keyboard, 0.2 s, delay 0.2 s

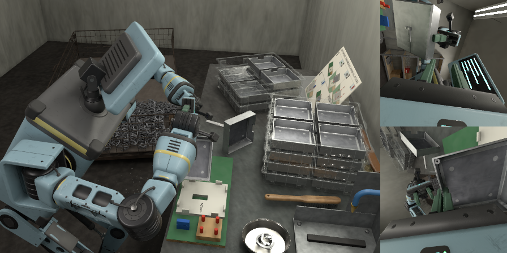R 11 757 1103, 9 70 71, -10 71 -69, 3. L -19 746 1209, -14 -31 -94, 4 -95 31, 40. Base. Camera 989, 0 54 84, 100 0 0

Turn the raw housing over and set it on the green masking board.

R> d15 f37 s3 k13 j2 x3
